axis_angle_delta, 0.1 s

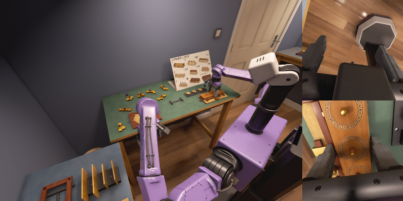R 434 -396 38, 0 0 -100, 94 -33 0, 68. L 350 360 192, 0 0 -100, 0 -100 0, 94. Base. Camera 32 585 748, 62 -48 -63, -65 -75 -7

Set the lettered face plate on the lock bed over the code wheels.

right position: 0.0 0.0 0.4; rotation: -0.86 0.51 -0.02 0.1; gripper: 7.3
left position: 0.0 0.0 0.0
base: 0.0 0.0 0.0
